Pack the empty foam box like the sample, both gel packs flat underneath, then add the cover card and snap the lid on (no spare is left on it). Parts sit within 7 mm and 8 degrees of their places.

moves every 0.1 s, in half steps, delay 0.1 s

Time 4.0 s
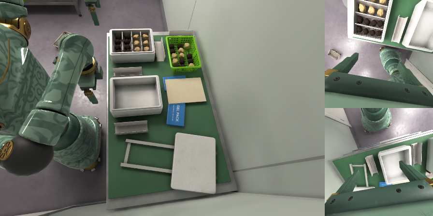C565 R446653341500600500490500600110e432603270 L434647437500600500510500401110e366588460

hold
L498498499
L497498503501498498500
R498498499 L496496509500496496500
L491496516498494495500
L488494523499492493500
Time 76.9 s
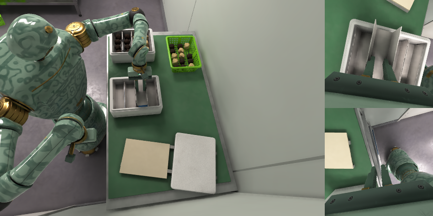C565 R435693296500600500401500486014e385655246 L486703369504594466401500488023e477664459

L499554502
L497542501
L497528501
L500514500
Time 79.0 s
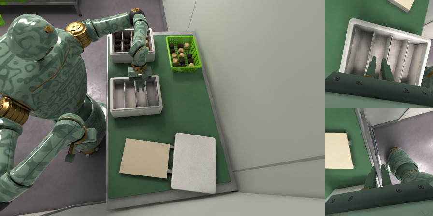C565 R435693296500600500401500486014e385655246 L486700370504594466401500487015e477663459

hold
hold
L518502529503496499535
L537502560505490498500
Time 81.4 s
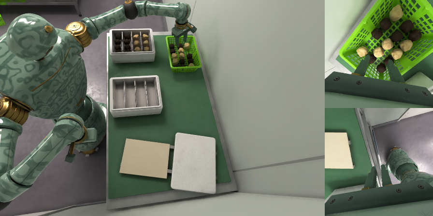C565 R435693296500600500401500486014e385655246 L545705460517599497421511439050e467667477

L500504500
L503524499e499502502
L506546496
L510558498
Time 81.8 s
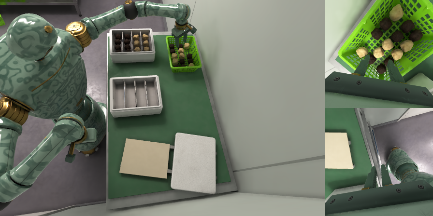C565 R435693296500600500401500486014e385655246 L546707460517599498421512439050e467667478

L510560498500498500500
L507548499
L504532500
L502514501
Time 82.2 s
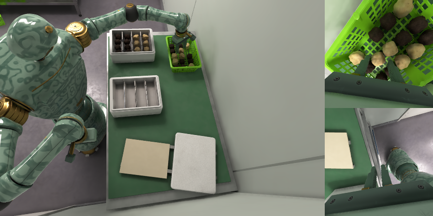C565 R435693296500600500401500486014e385655246 L548720460517599498422512439050e468671477

hold
hold
L498498499501500498497
L498498499501500498496
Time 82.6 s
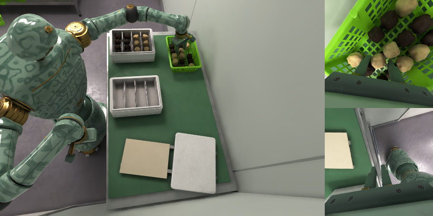C565 R435693296500600500401500486014e385655246 L548722460517599498422512439050e468672477

L500500500500500500500
L500500500500500500497
hold
L497498501500500500497
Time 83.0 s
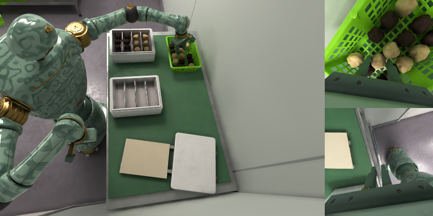C565 R435693296500600500401500486014e385655246 L548722460517598498422513439043e468672477

hold
L500498500500500500497
L500498500
hold
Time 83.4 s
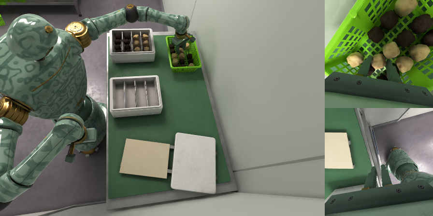C565 R435693296500600500401500486014e385655246 L548722460517598498422513439040e468672477

L497492501
L493466501
L488436497
L483410488500496500500
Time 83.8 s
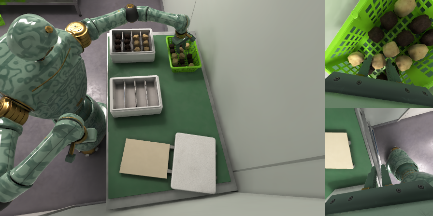C565 R435693296500600500401500486014e385655246 L548719460517598498422513439039e468671477

L480400476500488500500
L465416445499472502500
L448442419499460502500e498466499
L438468401500458500500
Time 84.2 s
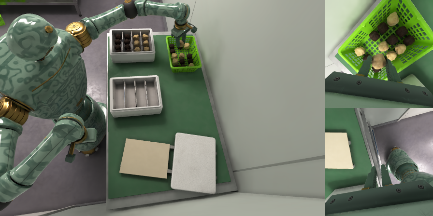C565 R435693296500600500401500486014e385655246 L543700454518598500429513431039e467664477

L433486397499462502500
L432496394499462502500
L433496393499462502500
L431494392498462504500
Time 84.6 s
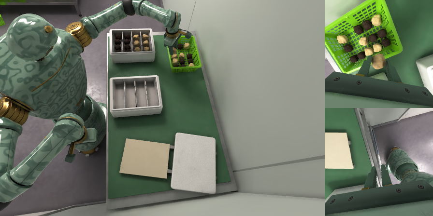C565 R435693296500600500401500486014e385655246 L529696432518598505452513413039e467659476

L431496394498462504500
L431496394499460502500
L431496392499458502500
L431498394499452502500
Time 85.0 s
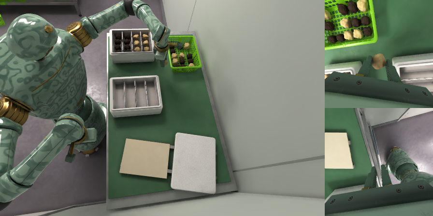C565 R435693296500600500401500486014e385655246 L515695409515598510479513403039e472652467

L433502399499448502500
L446512418499464502500
L463520445499484502500
L480516472
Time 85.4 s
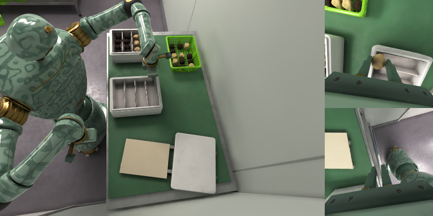C565 R435693296500600500401500486014e385655246 L503695390512598514510513401039e475642450

hold
hold
hold
L498524495497502501500
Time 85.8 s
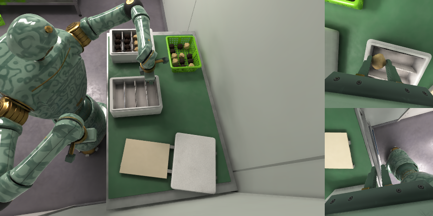C565 R435693296500600500401500486014e385655246 L499697385511598514514513402039e476642447

L497550492
L501560498
L502556505
L501544507
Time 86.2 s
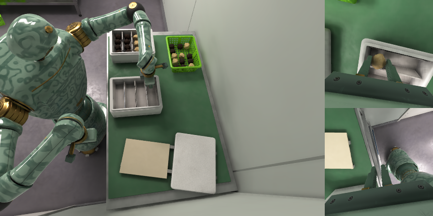C565 R435693296500600500401500486014e385655246 L500708384510599513513512402039e478647447

L502528505
L501514503
hold
hold
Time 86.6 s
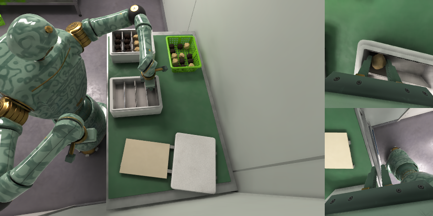C565 R435693296500600500401500486014e385655246 L500713385510599513513512402039e479651448

hold
L498498499500500500503
hold
L496482498
L493452495
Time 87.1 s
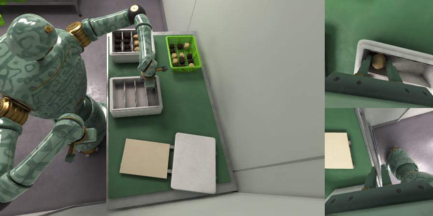C565 R435693296500600500401500486014e385655246 L500713385510599513513512402042e479651448

L498422499500498500500
L509404515498494499500
L527414542496486500500
L550444572490476502500
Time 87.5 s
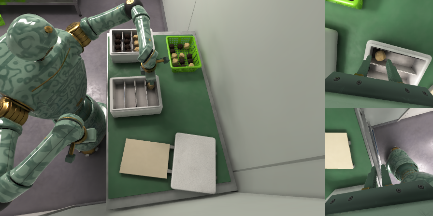C565 R435693296500600500401500486014e385655246 L501696387510599512516511402042e476643449

L562472592488470503500
L568488599488470502500
L570496600489472500500
L571500603491474500500
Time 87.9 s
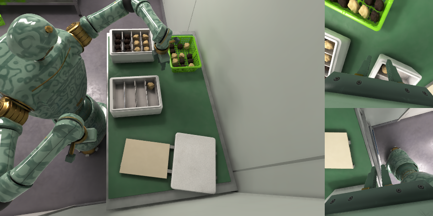C565 R435693296500600500401500486014e385655246 L515690406506600505536502407042e471644461

L571502603491474500500
L572500601490474498500
L572500601491472496500
L572502601491472496500
